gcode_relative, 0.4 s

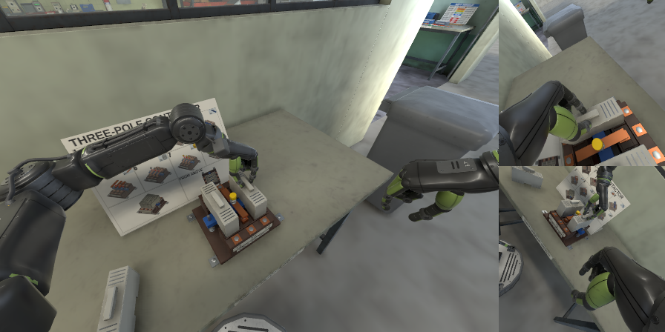R 337 -277 212, 0 0 -100, 43 90 0, 18, tips 15 24 124, 15 70 125, 6 44 74, -10 40 66, -21 39 60. L 444 45 147, -18 -14 -97, -65 76 1, 6, tips 15 -31 124, 16 -59 125, 7 -45 62, -10 -43 56, -22 -42 51. Base. Camera 105 6 535, 72 7 -70, 9 -100 0

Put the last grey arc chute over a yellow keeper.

T1 G91 G1 X-0.5 Y-0.3 Z0.1 A0.0 B0.0 C0.0 S18.0
T2 G91 G1 X-40.2 Y34.5 Z20.5 A-1.1 B1.3 C-2.5 S14.1
T2 M100 (thumb) -0.2 3.0 0.1
T2 M100 (index) -0.2 -7.6 0.1
T2 M100 (middle) -0.9 1.5 8.4
T2 M100 (ring) 0.2 3.0 8.3
T2 M100 (little) 0.3 1.6 6.4
